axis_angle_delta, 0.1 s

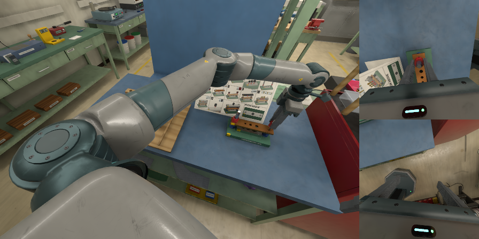R 439 -284 233, 0 0 -100, 0 -100 0, 128. L 737 1 119, 0 0 -100, -92 -38 0, 30. Base. Head 42 48. Camera 115 51 636, 49 45 -75, 67 -74 0

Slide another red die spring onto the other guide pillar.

right position: 0.0 0.0 0.0
left position: 0.0 0.0 -2.5; rotation: -0.29 -0.95 0.08 0.2; gripper: 0.0
